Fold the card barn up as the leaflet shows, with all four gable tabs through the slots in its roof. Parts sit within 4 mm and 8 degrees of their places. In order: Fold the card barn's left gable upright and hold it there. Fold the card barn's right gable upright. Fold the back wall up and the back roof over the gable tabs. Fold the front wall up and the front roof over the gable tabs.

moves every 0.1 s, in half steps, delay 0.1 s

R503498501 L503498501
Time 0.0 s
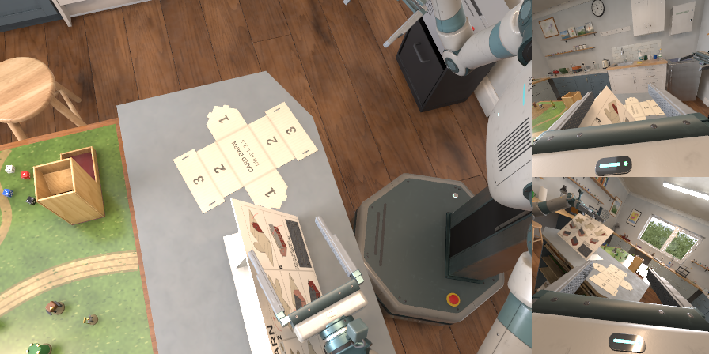C569 R557717431431507428431466564128e646782457 L506705299454507588589500546128e596755215

B500498504
B499492514
B498483527
B497474541
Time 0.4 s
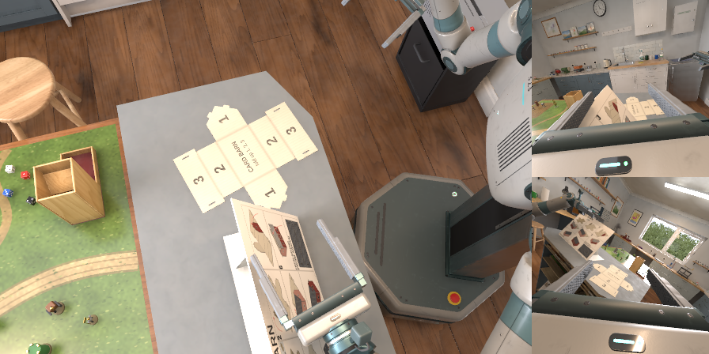C569 R555717430433507427429466562128e645782458 L508705297452507587587500548128e599755215

B497466553
B497459564
R501500502 B497455572
B497452577
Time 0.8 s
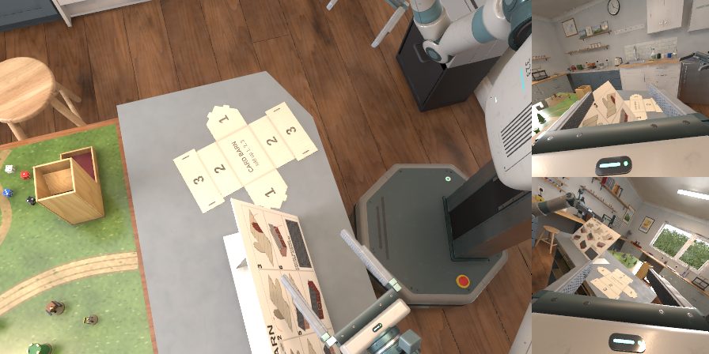C569 R547717428445507417420466550128e632782468 L521705289439507579579500562128e621755222

B497450580
B497450580
B497452577
B497456571
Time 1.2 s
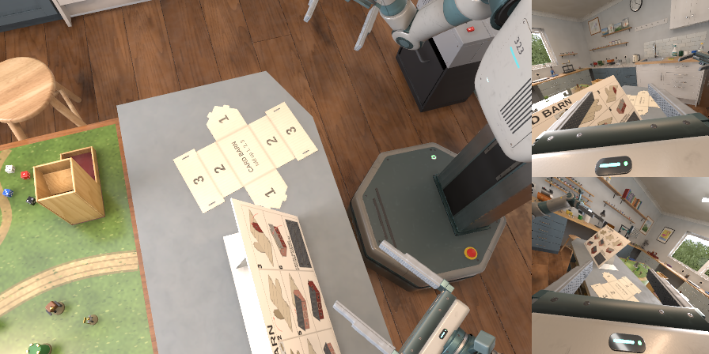C569 R535717422465507407411466531128e610782480 L541705281422507563563500578128e654755238

B497461563
B497468552
B497475540
B498484526
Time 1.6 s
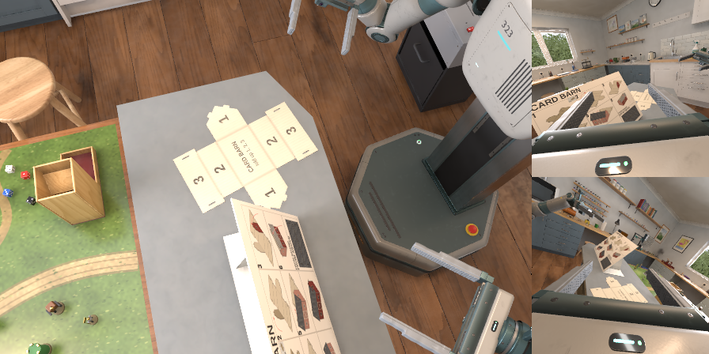C569 R527717417481507402407466515128e590782486 L557705279413507549549500587128e677755256

B499493513
hold
hold
hold
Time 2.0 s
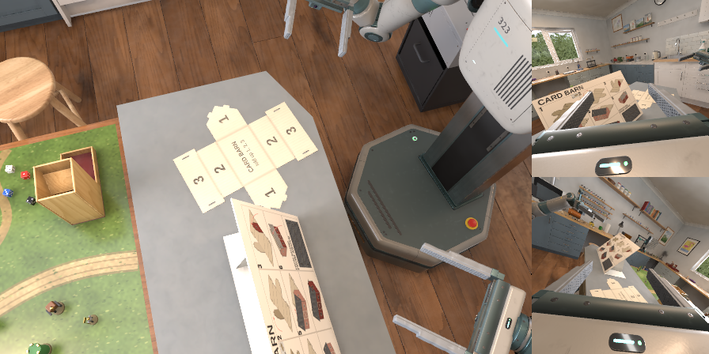C569 R526717415485507401407466512128e584782487 L561705278411507546546500589128e683755261

hold
hold
hold
hold
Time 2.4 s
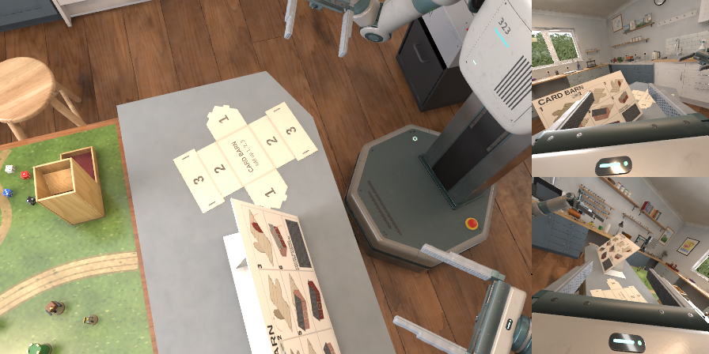C569 R526717415485507401407466512128e584782487 L561705278411507546546500589128e683755261

R489504496503506496500 L488506517499496494500
R473510491507512492500 L471514537500490487500
R451520482513520485500 L448526566501482475500e474466466
R434528475518526478500 L429536586501476466500e438464459
R423534471521532474500 L418544601501472462500e391476464
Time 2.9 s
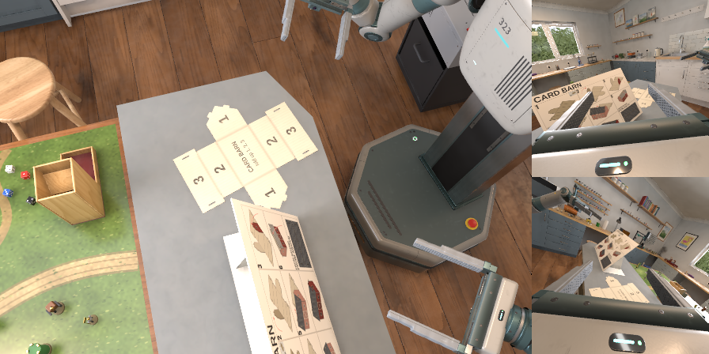C569 R523719413480510403406469516128e583782488 L557707282410512542542498591128e682753259

R418536469522534472500 L414546605500470460500e343492479
R417538472523536471500 L414546605500468460500
R417538472523536471500 L414546605502468459500
R418540474523536471500 L414546605502468459500
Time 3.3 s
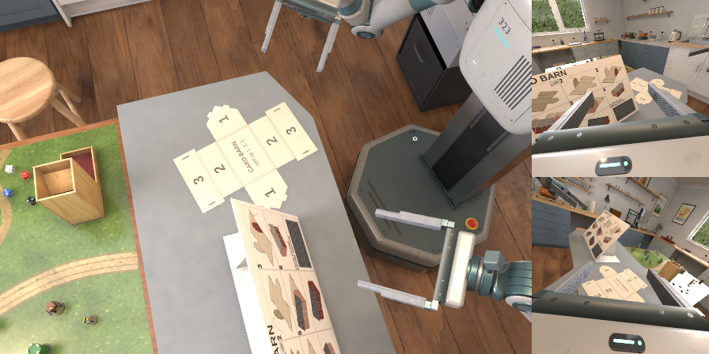C569 R511724408468525409406480528128e575779488 L544714297410531529527490596128e662751255

R420542473523536471500e422476469 L414546607501468457500
R421544474523536471500e422476458 L414548607499468458500
R422546474524536472500 L417550608499468458500e281464586
R425546475524536472500 L420552609499470458500e306436573
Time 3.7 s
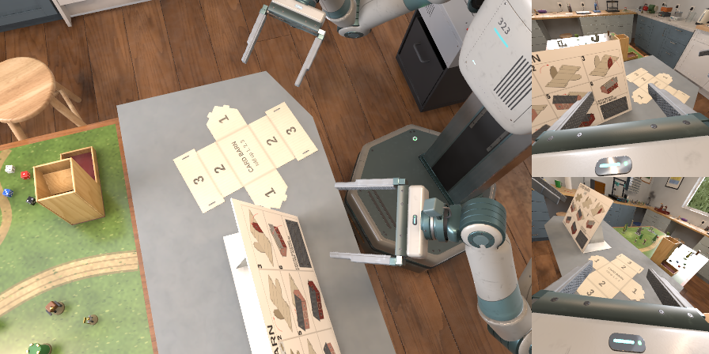C569 R498731404457541420410491543128e563775484 L530722313415551515508485598128e627751263

R427548474524536472500 L422554608499470458500e328408558
R429550475524536472500e428466453 L422558603501470457500e345390552
R432552475524536472500e426454476 L422562601501470457500e357384555
R435556476524536472500e425442497 L423568598501470457500e370384562
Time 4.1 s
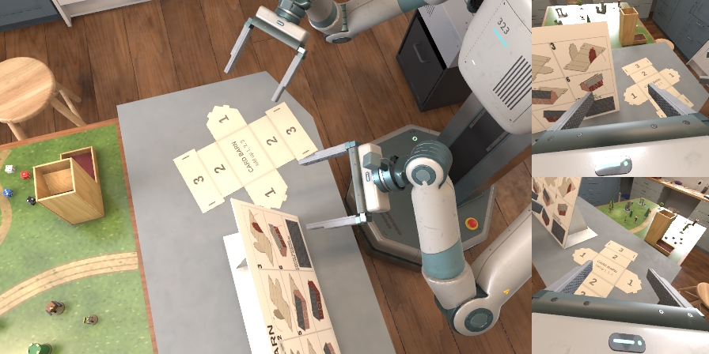C569 R486739400451558435419497558128e552771476 L517731330427568502488485598128e598740274

R438558479523536471500e424432509 L424574595501470457500e379386571
R444564481523536471500e426430508 L426582590501470457500e392390580
R448566481522536472500e428430502 L431590581501470457500e405398583
R454570485523534473500e435432499 L444602559502470459500e427426578
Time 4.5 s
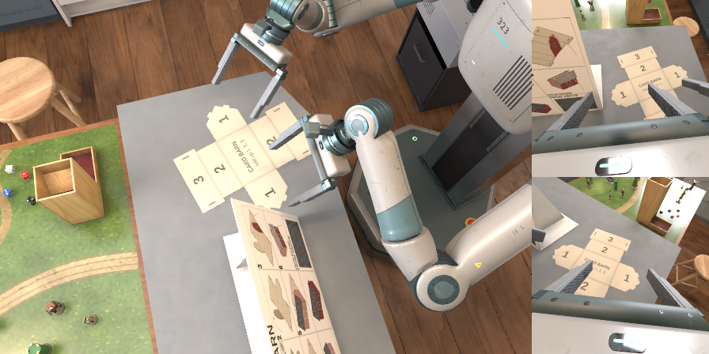C569 R476748396450573452431501573128e540761476 L505742345445583491469490595128e579723284

R463570487521532474500e442438495 L459608534504472462500e450466571
R474560493519526480500e454450493 L480596505505476469500
R485546496513520485500e470466493 L496576488504482476500
R495526498e482480495 L506546486
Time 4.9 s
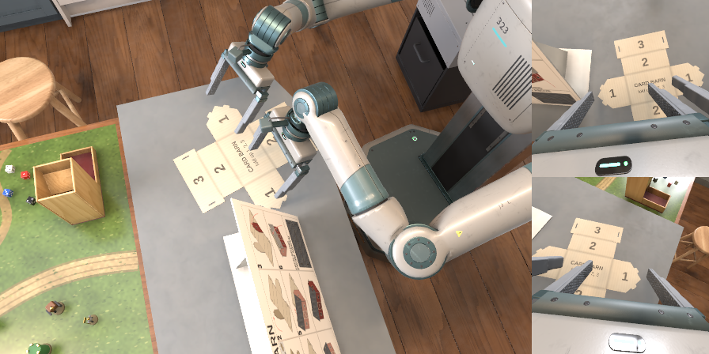C569 R469759394455584470445501584128e531752476 L496758352466592484453498588128e569714296

hold
R502502499501502497500 L505508497
hold
hold
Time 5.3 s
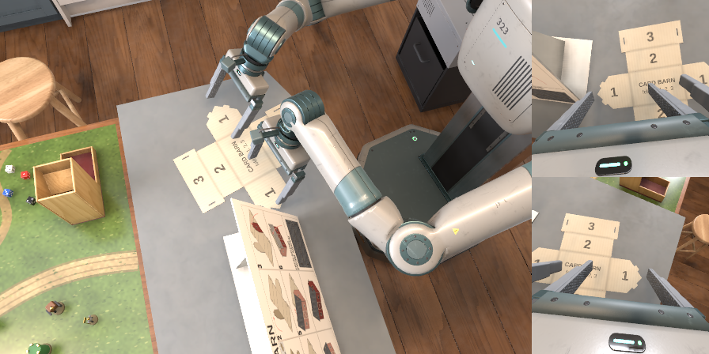C569 R468762394456586475449500586128e529749475 L497764350472595483449501586128e569716297

hold
R504498498
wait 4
R504496498 L505496497
hold
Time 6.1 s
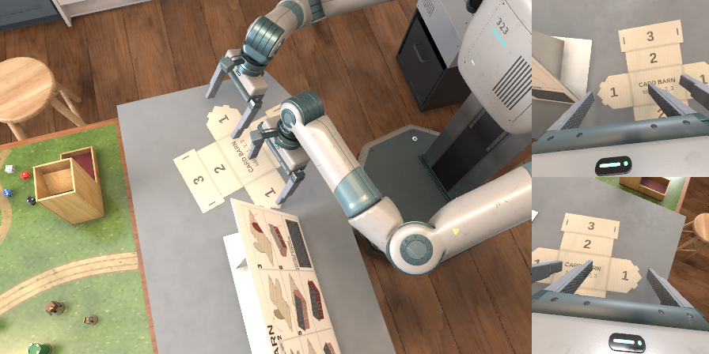C569 R468763394457587475450500586128e529749475 L497764350472595483450500586128e569716297

hold
R504496498
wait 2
R504508498e503500505 L504502496504500496500
R504520498e503496514 L505508491508500489500
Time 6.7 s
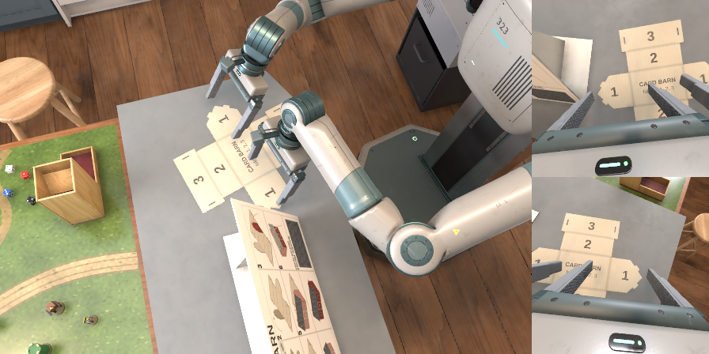C569 R468762394457587475450500586128e528749475 L497764350472595483450500586128e569716296

R504540498e505496524 L506520486515500481500
R504554498e511504523 L505530484519500475500
R501554497501498502500 L508538485523500469500
R503548496 L508540489523500469500
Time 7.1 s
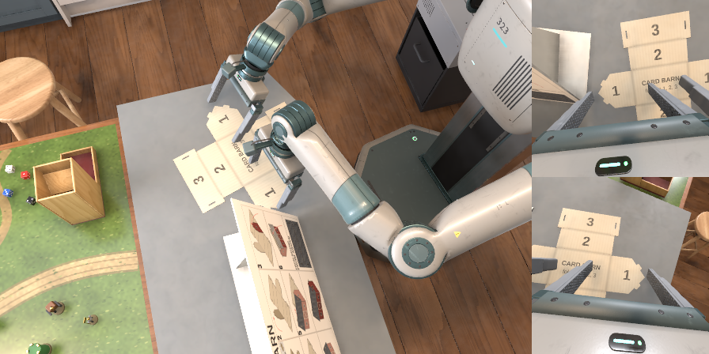C569 R469769393457587475450500586128e529749478 L498767348482598490450499586128e570717296

R501536497 L508536494522500472500
R502528499 L508530498518500478500
R502518499
hold
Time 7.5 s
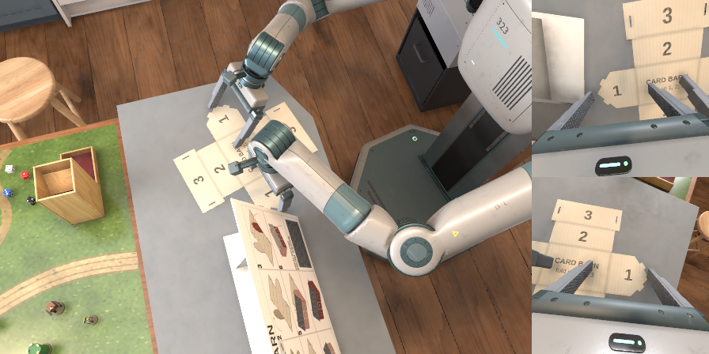C569 R468774393457586475449500586128e531751480 L498773347497600501449497586128e570719297

R504506500
L502500499
hold
L502498499500500500500
hold
L502498499
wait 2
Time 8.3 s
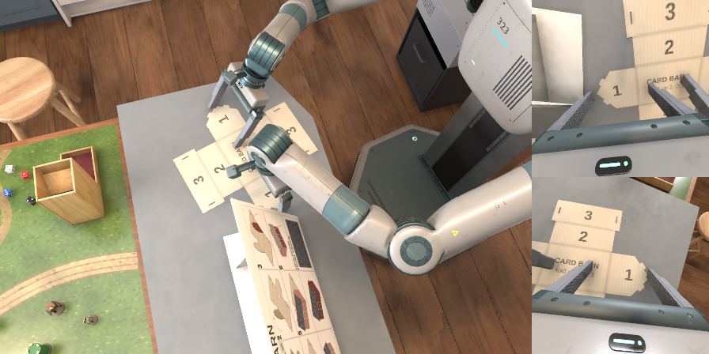C569 R468775393456586474449500586128e532751480 L499774347499600503449497586128e569719298

L500508500
L498518501
L497520504
L496512506
L497504508
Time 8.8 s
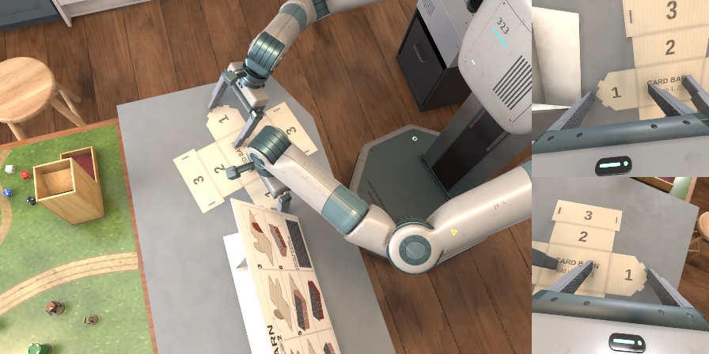C569 R468775393456586474449500586128e532751480 L498776347499600503449497586128e569720299

L495502509500500500500
L495496509
L497490508
L500478504
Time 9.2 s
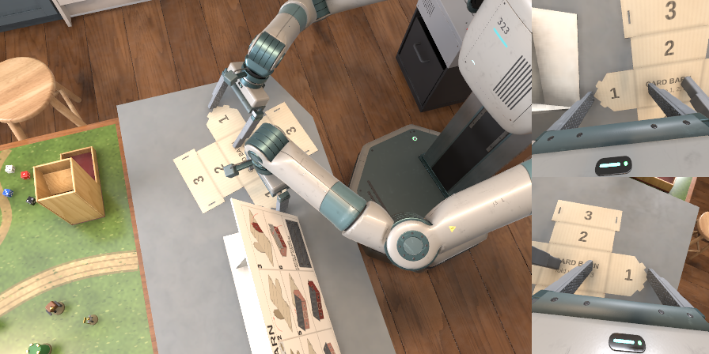C569 R468775393456586474449500586128e532751480 L497776348499600502449498586128e568720301

L499464507
L498454510
L495448513
L493444517
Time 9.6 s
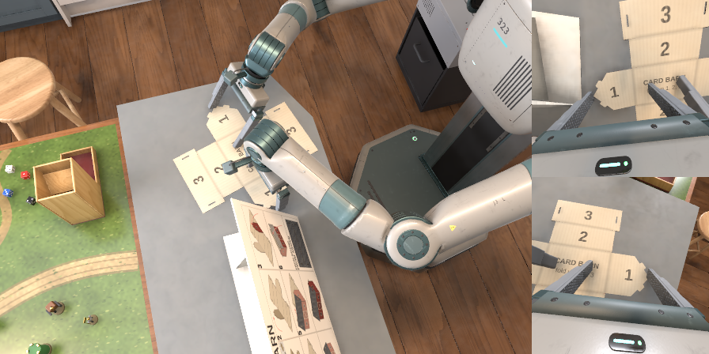C569 R468775393456586474449500586128e532751480 L497772349499600502449498586128e568718301

L492448520e487462509
L502472504e496470491
L513504485e507490474
L517544476
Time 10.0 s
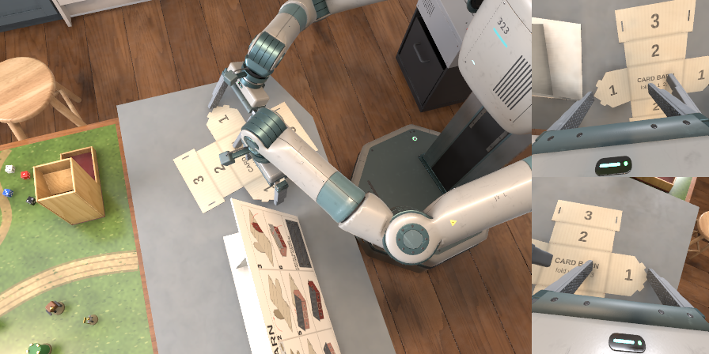C569 R468775393456586474449500586128e532751480 L496765350499600502449498586128e566712302

L514570475
L508566489
L502544499
L498518505
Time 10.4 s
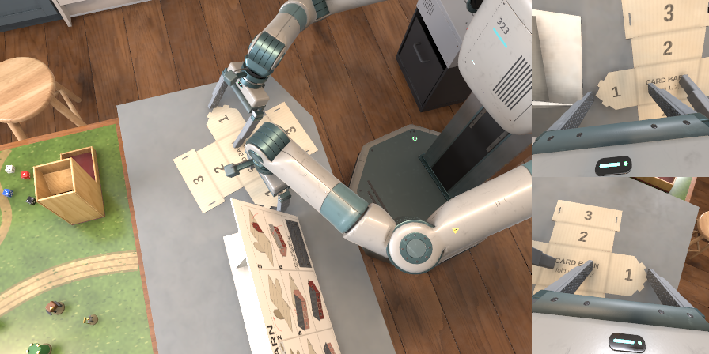C569 R468775393456586474449500586128e532751480 L498774347499600502449497586128e568716298

L497504508
L497488508
L497476508499500503500
L495458509496500511500
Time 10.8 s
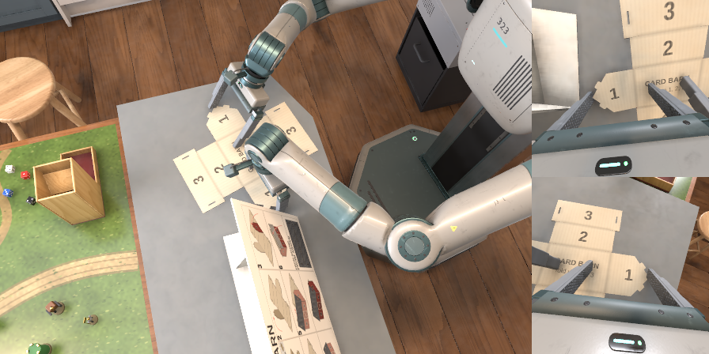C569 R468775393456586474449500586128e532751480 L497775348499600502449498586128e568717299

L493448512495500521500
L491446513495500527500
L490452516494500529500
L490458516494498529500
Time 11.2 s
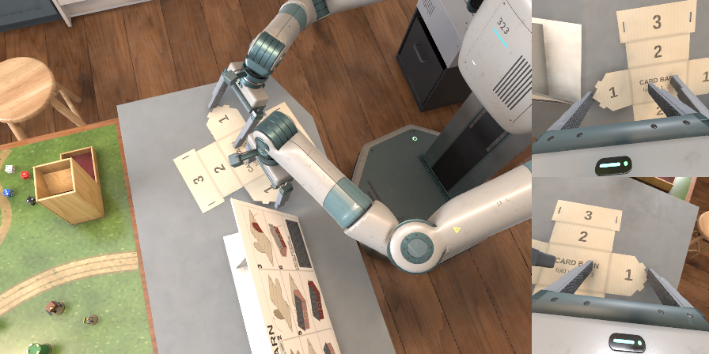C569 R468775393456586474449500586128e532751480 L496768350490599499449495586128e568714297

L490460516494498529500
L490462516497498530500
L490464516499498530500
L488464517501496529500
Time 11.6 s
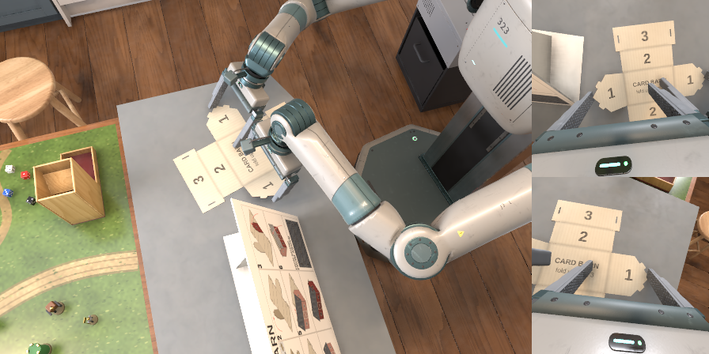C569 R468775393456586474449500586128e532751480 L495762352474597496450490586128e569713294

L488468517499496530500
L490478516489496532500
L492494511478494533478
L495504507470494530500
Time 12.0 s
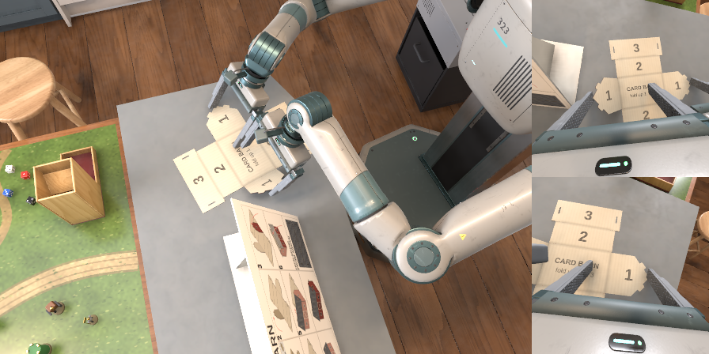C569 R468775393456586474449500586128e532751480 L493758355459591493450484585128e570713293

L497510504469496524460
L504516503473498513464
L508524503477498503460e484490530
L514528506482500495468e485490528
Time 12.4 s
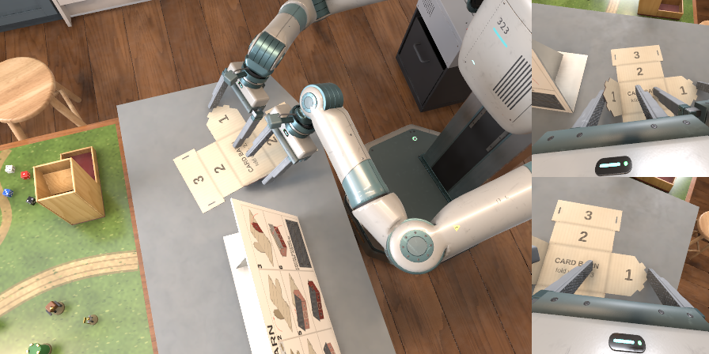C569 R468775393456586474449500586128e532751480 L492760355449583478449492586056e568713296

L517530507486500494472e486492527
L516524505e491494518
L513516505e494490510
hold
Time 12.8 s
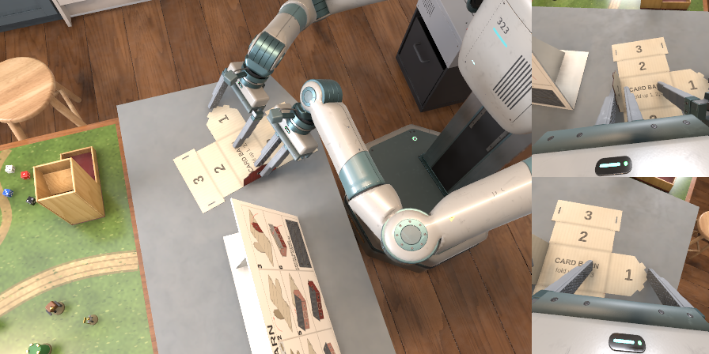C569 R468775393456586474449500586128e532751480 L494764357451583472449499586018e566712300

hold
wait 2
L502500499500500500481
hold
hold
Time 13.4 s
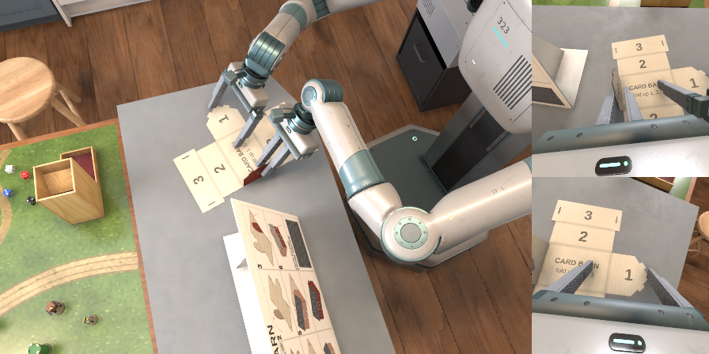C569 R468775393456586474449500586128e532751480 L495765357452583472449500586018e566711300

L502498499
hold
hold
R504504500501500497500
R504500500505500491500
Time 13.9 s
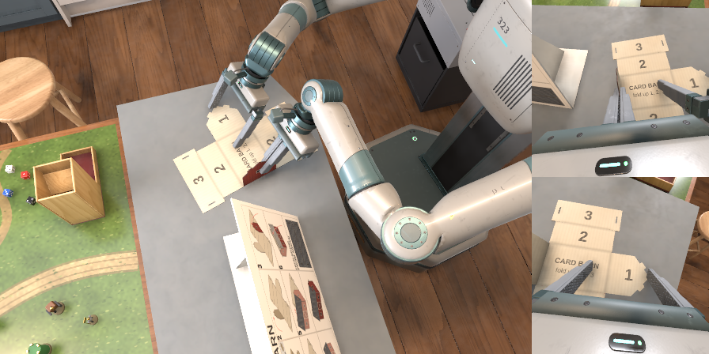C569 R468775393456586474449500586128e532751480 L495765357452583472449500586002e566711300

R505494502510500484500
R507488505515500472500e456460466
R508482507519500466500e442440464
R505478511521500461500e436424465
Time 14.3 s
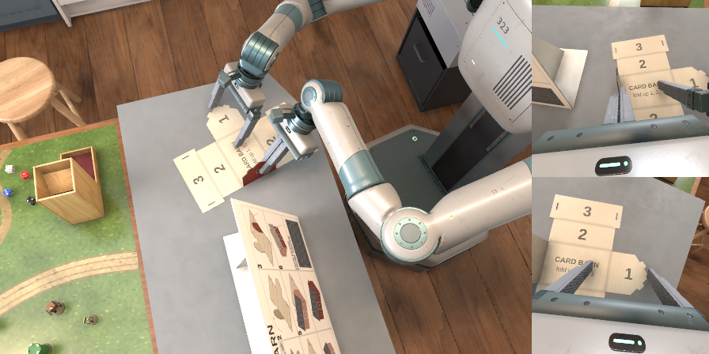C569 R469774393464591478449500586128e529749477 L494765357452583472449500586002e566711300

R503482514522500458500e436416465
R500492518524500457500e441418462
R500500518522500458500e449424460
R501504515520500463500e461438461
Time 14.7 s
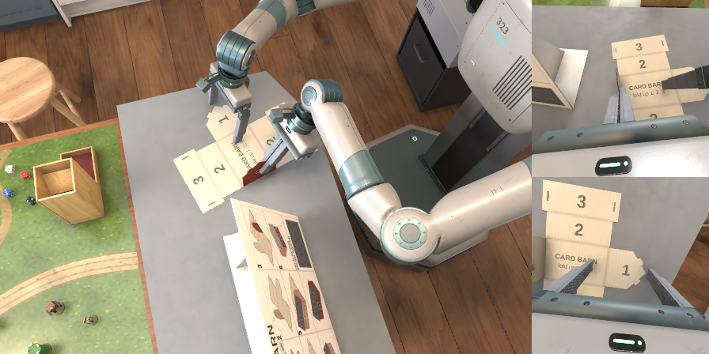C569 R469773396485598489449501586128e520737473 L495765357452583472449500586002e566711300

R503506510514500471500e472454465
Re481472476
R504502503505500491500
R503498501
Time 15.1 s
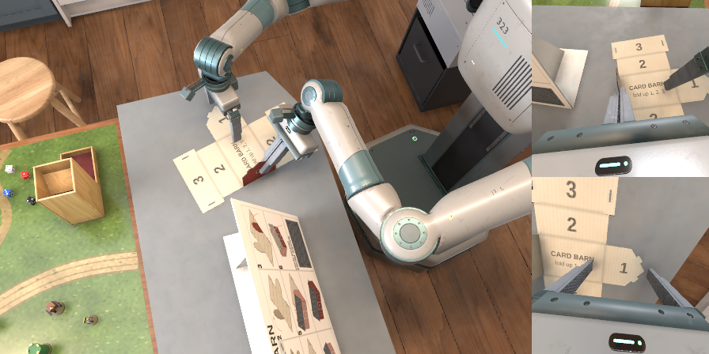C569 R469774397500600497449503586128e515729468 L494765357452583472449500586002e566711300

hold
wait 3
R503506496
R504514496e498496496
R505516493502500499500e496492497
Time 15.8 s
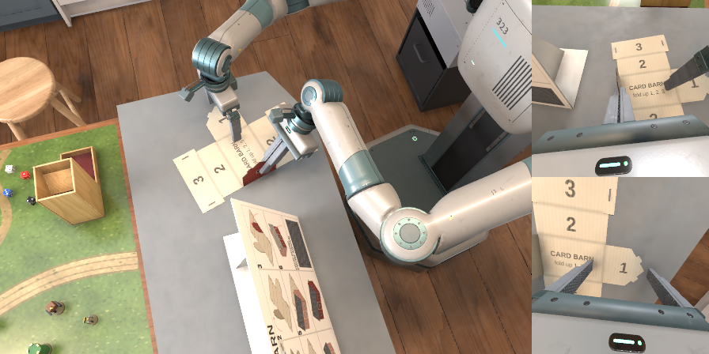C569 R469774397501600497449503586128e514728467 L495765357452583472449500586002e566711300

R507510492e495486498
R506504490e492482497
R508500489e493482499
R507494492e492480502
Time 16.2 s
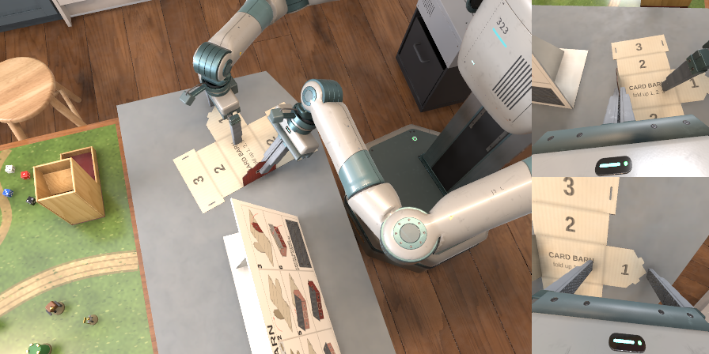C569 R469776396501600498449502586128e514727467 L495765357452583472449500586002e566711300

R506488495e492480502
R506476495e491478500 L503498501500500500500
R505464493e489468501 L503498501
R506454490e487458500
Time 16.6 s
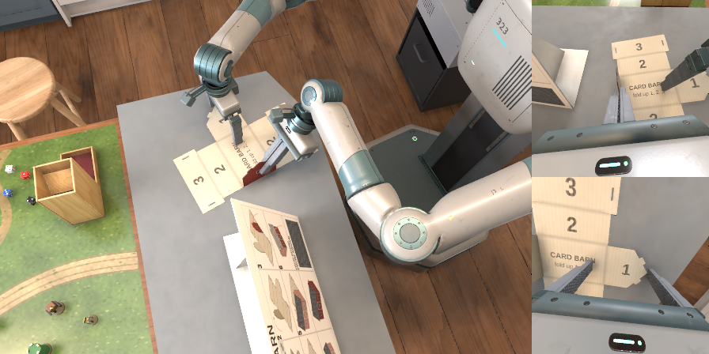C569 R470775396501600499449502586128e512723468 L495765357452583471449500586002e566711300

R509448487e485456496
R512444483e485452496
R513448485e486456494
R504472498e491466504
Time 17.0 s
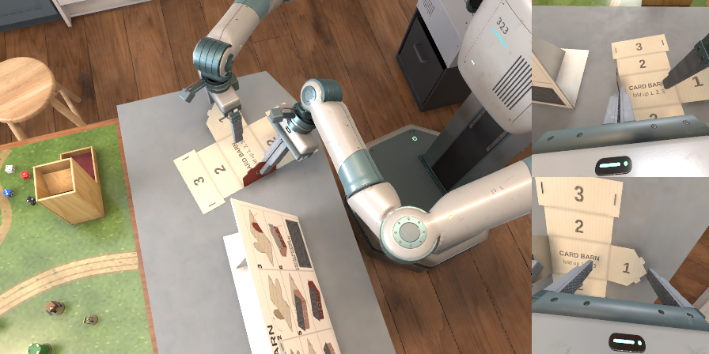C569 R470768394501600498449502586128e510717468 L495765356452583471449501586002e566711300

R493504517
R488546526
R489568523
R496564511
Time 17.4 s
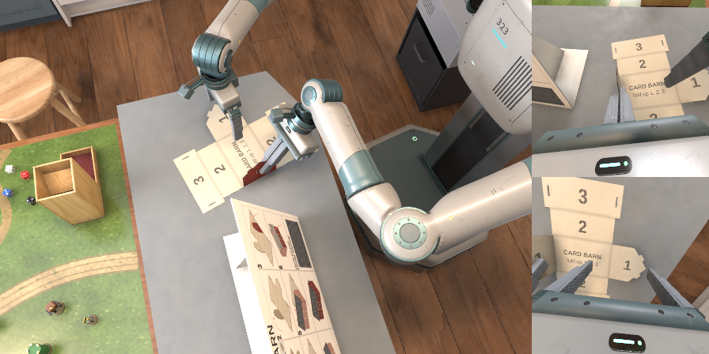C569 R470767395501600498449502586128e509713470 L495765357452583472449500586002e566711300

R504542498
R507518492
R508504489
R507488492
